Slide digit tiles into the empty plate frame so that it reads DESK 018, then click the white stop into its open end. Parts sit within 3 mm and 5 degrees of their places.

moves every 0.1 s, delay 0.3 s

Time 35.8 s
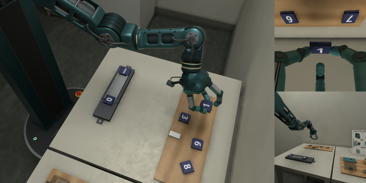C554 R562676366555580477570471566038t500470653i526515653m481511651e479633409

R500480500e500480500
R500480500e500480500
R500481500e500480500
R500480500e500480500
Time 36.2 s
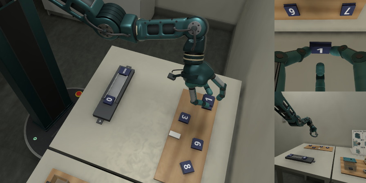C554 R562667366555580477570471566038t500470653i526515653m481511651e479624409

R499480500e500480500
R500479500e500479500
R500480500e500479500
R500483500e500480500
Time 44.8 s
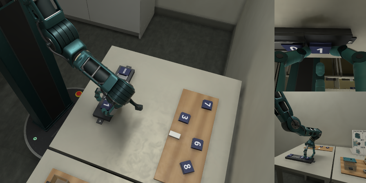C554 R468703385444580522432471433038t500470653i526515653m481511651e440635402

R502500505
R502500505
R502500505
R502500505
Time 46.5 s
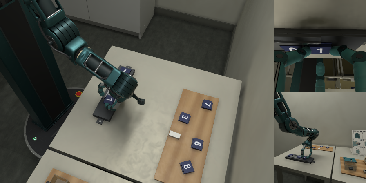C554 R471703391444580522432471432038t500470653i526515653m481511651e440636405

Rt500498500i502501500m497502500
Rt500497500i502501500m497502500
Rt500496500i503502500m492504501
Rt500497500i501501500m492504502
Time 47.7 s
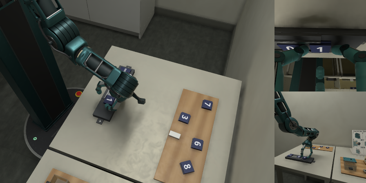C554 R471702391444580522433471432053t500465653i530517653m470517653e440636405

R514479489495499496500
R522476481490497493500
R529475475487496490500
R534475471487496489500
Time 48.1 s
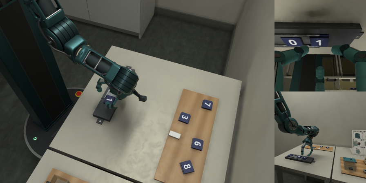C554 R474695389447583518432471433053t500465653i530517653m470517653e440636406

R537476468487496489500
R538478467486496489500
R538479467486497489500
R538480467487497489500
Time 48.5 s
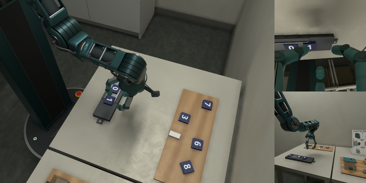C554 R488685376460592499431469435053t500465653i530517653m470517653e445633403

R538481467487496490500
R538481467487496490500
R538482467487496489500
R538482467487496488500
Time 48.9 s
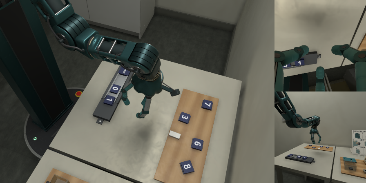C554 R504677361474594479429467437053t500465653i530517653m470517653e453627399

R538482466486496489500
R539482466486496489500
R539483467486496488500
R539484467485496487500
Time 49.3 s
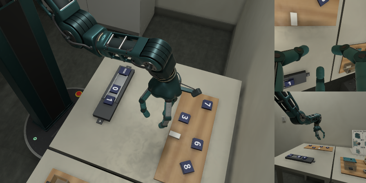C554 R521669346491591460428466440053t500465653i530517653m470517653e460621395

R536485468485496488500
R531487472486496489500
R523490479489496490500
R515494487492497493500
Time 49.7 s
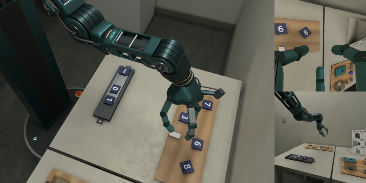C554 R538662332508581442425466443053t500465653i530517653m470517653e465613391

R508497493495499496500
hold
hold
R500500500
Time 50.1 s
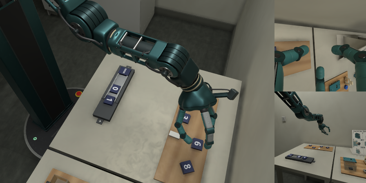C554 R545658325517572433424467444053t500465653i530517653m470517653e467611390

hold
hold
R500502500
R500506500e499507500
R500512500e499514500
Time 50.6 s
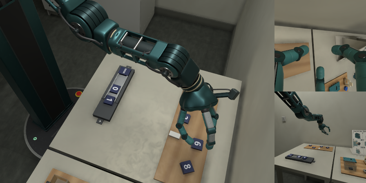C554 R546658325518572433424467445053t500465653i530517653m470517653e467611390

R500519500e499521500
R500524500e499523500
R500529500e499524500
R500528500e499523500
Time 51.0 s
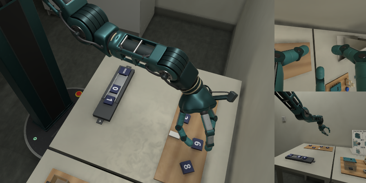C554 R546663325518572433424467445053t500465653i530517653m470517653e467616390

R500523500e499522500
R500522500e499522500
R500523500e499523500
R500524500e499523500
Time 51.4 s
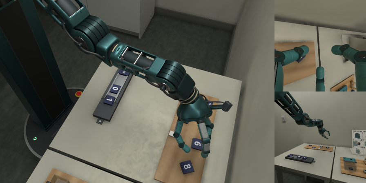C554 R546675325518572433424467445053t500465653i530517653m470517653e467626390

R500523500e499523500
R500522500e499523500
R500521500e499523500
R500522500e499523500
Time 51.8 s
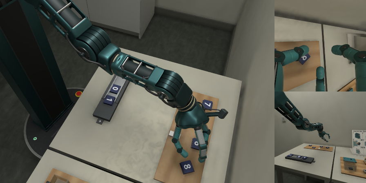C554 R546685325518572433424467445053t500465653i530517653m470517653e467635390

R500520500e499523500
R500515500e499522500
R500508500
hold
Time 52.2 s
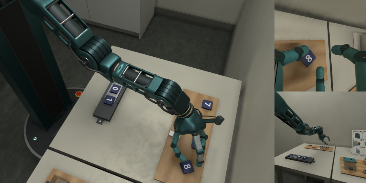C554 R546694325518572433424467445053t500465653i530517653m470517653e467645390

hold
hold
hold
R497506497t500501500i499499500m501500500
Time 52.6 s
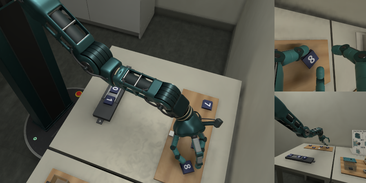C554 R546696324518572433424467445053t500465653i530517653m470517653e467648390

R494510495t500505499i495497499m505497499
R493513494t500502500i498499500m501499500
R495514494500499499500t500501500
R497514496
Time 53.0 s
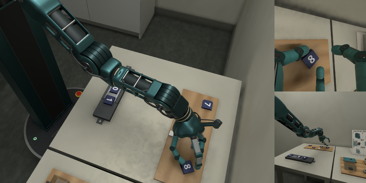C554 R544698323518572433424467445050t500467653i529517653m471517652e466649390

R498513499
R500510500
R500508500
R500506500
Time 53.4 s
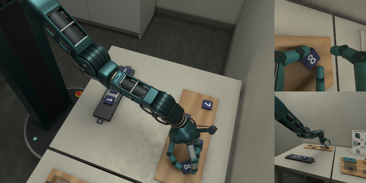C554 R543704322519572433424467444048t500468653i528516653m472516652e465649389

R500505500
R500506500
R500505500501500501500
hold
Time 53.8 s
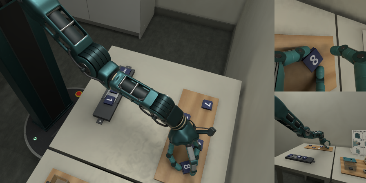C554 R543705322519571432424467444047t500468653i528516653m472516652e466648389

Rt500499500
R499505501t500502500i497498500m501499501
R499507501t500504501i495497500m506496501
R499508501501501502500m503498501
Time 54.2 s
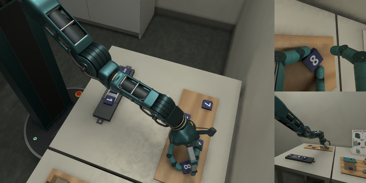C554 R543705322519572433424467444047t500468652i528516653m473516652e466648388

Rt500504500i495497499m504498500
Rt500501499i498499499m502499499
Rt500504499i495497498m506496498
hold
R498503500t500504499
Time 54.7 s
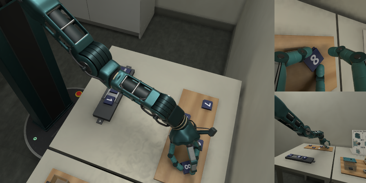C554 R543706322518572433424467444037t500473653i522513652m476514653e467647388

R498498500
R498490500
R499484500500500499500t500503499
R499487500i501501500m505497498
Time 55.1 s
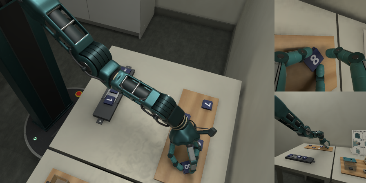C554 R543706322517572433424467444034t500473652i518511651m477514653e466647388

hold
hold
hold
hold
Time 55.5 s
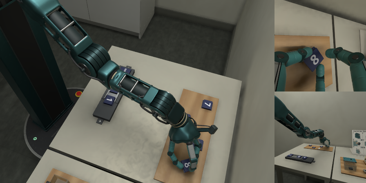C554 R543701322518572433424468444034t500473652i519511651m477513653e465649389

R499496501
R496491503
R492489507500502500500
R486490511500504500500
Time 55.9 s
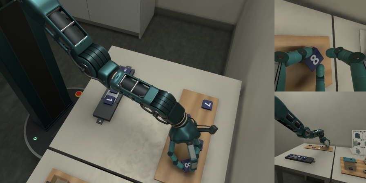C554 R543700322518572433424467444034t500473652i519511651m477513653e465649389

R479490516500506501500
R471491521500508501500
R465492526499509500500
R460494530499510500500
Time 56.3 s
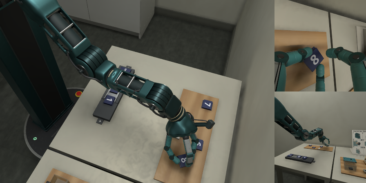C554 R537696326515572433421467448034t500473652i519511651m477513653e460656393

R458495531500510500500
R457497532500510501500i499499500m506497498
R456498532500510501500t500504499
R456499532500510501500
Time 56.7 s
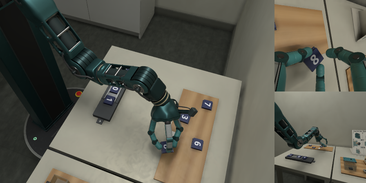C554 R521693338506572431415468459035t500473652i519511651m477513653e449668404

R456501532500510501500
R456502532500510501500
R456502532500510500500
R457503532500510500500
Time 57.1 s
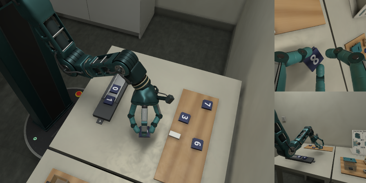C554 R502692352496572431410467471034t500473652i518510651m477513653e437676414

R457505532500511501500
R457506532500511501500
R461508528499510501500
R467509524499509501500
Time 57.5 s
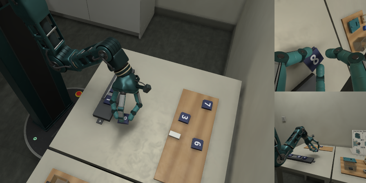C554 R483693366487572432407468484034t500473652i518510651m477513653e422681423

R477511517500507501500
R486513510500505501500t500503499i501501500m505498498
R495513506
R500512506
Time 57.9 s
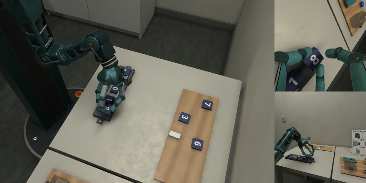C554 R469697376478572434406467496034t500473652i518510651m477513653e409682428

R502509505
R503506506
R503503507501500500500
R503502508
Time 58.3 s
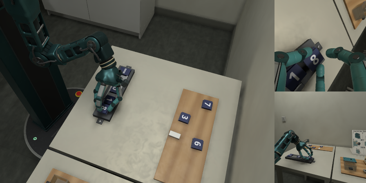C554 R468702379476571434406466498035t500473652i519511651m477513653e406682429

R503501508
R503500508
hold
hold
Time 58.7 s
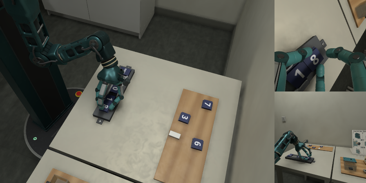C554 R469703382476572435406466498035t500473652i519511651m477513653e406682429

R500500500
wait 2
R500501500500500499500
R500503500
R500503502
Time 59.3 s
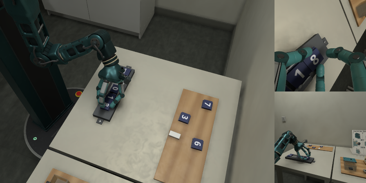C554 R469703383476572435406466498035t500473652i519511651m477513653e407682428

R501501504
R501500505
R502500505
R502500505
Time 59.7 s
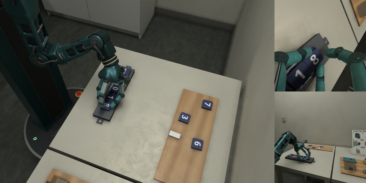C554 R470703384477572435406467498035t500472652i519511651m477513652e406682428

R502500505
R502500505
R502501505
hold
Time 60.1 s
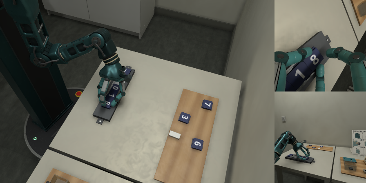C554 R470703386477572435406467498035t500472652i519511651m477513652e406682428

hold
hold
R500500500t500502499m502499499
Rt500499500m501500500
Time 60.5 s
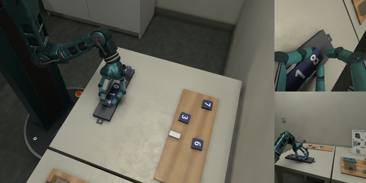C554 R471704387477572435406467498035t500472652i519511651m477513652e407682428

Ri501501500m499501500
Rt500498500i502501500m498501500
Rt500497500i503502500m497501500
Rt500497500i503502500m497502500
Rt500492500i508505501m493504500
Rt500491500i508505501m492505500
Rt500490500i507504501m491505500
Rt500492501
R500501500i502501501m493504501
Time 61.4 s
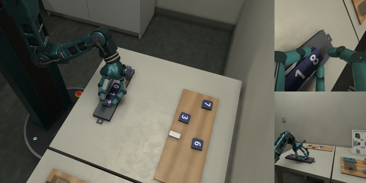C554 R471703387477572435405467498045t500468652i525515651m473516652e407682428

R500500500t500497501m496502501
R501498500t500500501i497499499m501499500
R501494500t500504499i494497498m505497499
R503488499t500504499
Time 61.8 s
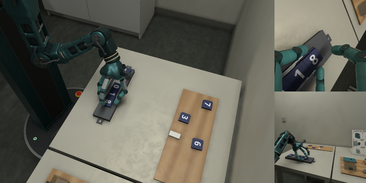C554 R471703387477572435405467498056t500463652i530518652m469518651e407682428

R508483496t500504499m505497499
R518482490t500499501i505503502m497502502
R531484484499501500500
R541488479
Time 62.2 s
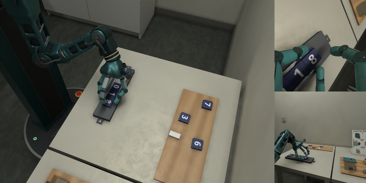C554 R472699387477572435406467498047t500465651i526515651m473516651e411682428

R547491476m498501500
R549493474500501500500
R550495474
R551497474
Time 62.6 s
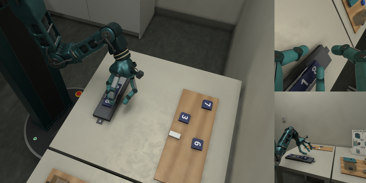C554 R485693380476571434406467499054t500464652i531518653m470518653e429680425

R551499474499500500500
R550500475
R549501476500500499500
R547503477500500499500
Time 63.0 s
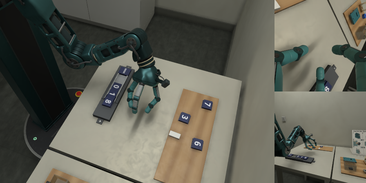C554 R507692368474571435406466501055t500464652i531518653m469518652e449672419

R543504479500500499500
R535505482
R527506486500500498500
R518507492
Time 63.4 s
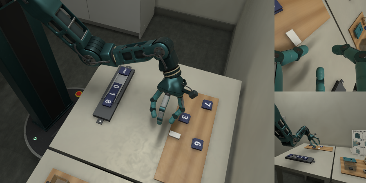C554 R527692358473570435406465502055t500464652i531518653m469518652e466659412

R511507496
R505505498
hold
hold
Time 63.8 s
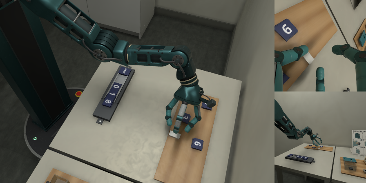C554 R537695353473571435406466503055t500464652i531518653m469518652e473651409

R500501500
hold
hold
R496504499499500501500
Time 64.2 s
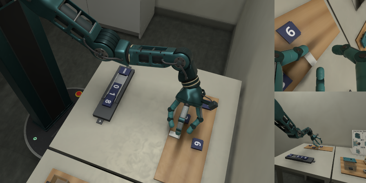C554 R538696352474571435406467502055t500464652i531518653m469518652e473651409

R492509498
R491513498
R492514499
R495514499
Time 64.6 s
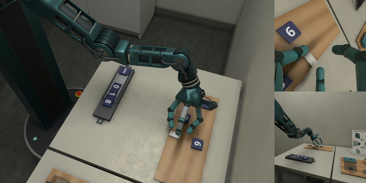C554 R537697352473570434406466503055t500464652i531518653m469518652e472653409

R498513500
R500510500
R500508500
R500506500
